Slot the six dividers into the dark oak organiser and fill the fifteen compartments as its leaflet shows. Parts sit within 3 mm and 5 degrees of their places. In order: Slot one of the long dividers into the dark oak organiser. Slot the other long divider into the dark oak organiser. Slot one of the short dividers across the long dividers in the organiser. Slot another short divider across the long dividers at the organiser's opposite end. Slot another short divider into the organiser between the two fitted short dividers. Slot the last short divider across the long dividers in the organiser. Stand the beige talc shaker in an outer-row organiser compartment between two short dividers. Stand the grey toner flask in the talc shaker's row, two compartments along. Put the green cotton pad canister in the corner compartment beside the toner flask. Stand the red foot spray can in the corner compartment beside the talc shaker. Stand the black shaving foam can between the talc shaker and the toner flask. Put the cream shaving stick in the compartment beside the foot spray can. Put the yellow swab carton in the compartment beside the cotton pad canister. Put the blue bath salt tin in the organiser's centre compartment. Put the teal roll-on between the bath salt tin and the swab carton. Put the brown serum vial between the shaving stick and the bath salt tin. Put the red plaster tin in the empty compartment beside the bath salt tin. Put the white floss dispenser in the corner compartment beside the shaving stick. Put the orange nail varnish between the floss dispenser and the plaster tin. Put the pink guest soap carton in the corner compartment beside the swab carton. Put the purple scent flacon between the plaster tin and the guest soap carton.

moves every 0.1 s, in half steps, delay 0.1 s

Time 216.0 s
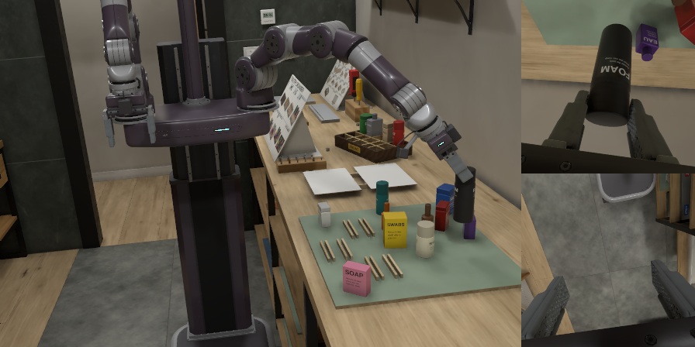C520 R410598598500600501600500510094e400493648 L617617569559581493510501599045e540536618

L521464598502482500500
L524480616500478500500
L527484631500474500500
L526486638502472500500
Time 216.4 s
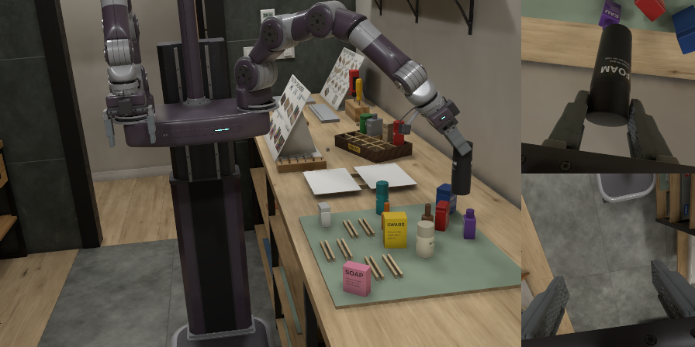C520 R410598598500600501600500510094e400493648 L622610591559581501496501600045e542527629

L525486640502472500500
L524486638500470500500
L522486638500468500500
L522488638502468500500
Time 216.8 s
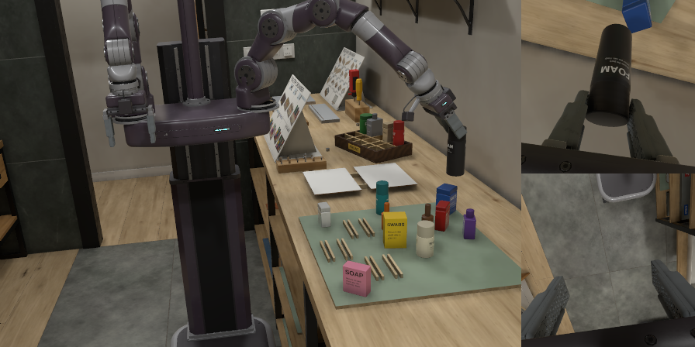C520 R410598598500600501600500510094e400493648 L628608620557581513476501597045e544523641

L520488639502468500500
L518488639500468500500
L515486642500466498500
L512486640502466498500
